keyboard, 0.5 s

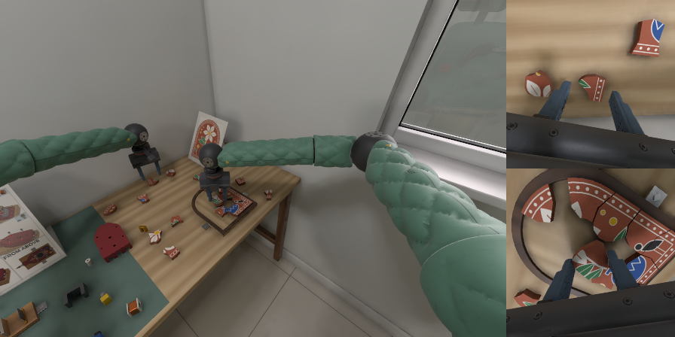R -141 618 601, 0 100 0, 100 0 4, 49. L -464 614 742, 0 100 0, -82 0 -57, 58. Base. Camera 1427, 0 61 79, 100 0 0

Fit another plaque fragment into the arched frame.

R> f15 x10 L> a1 f25 s2 q1
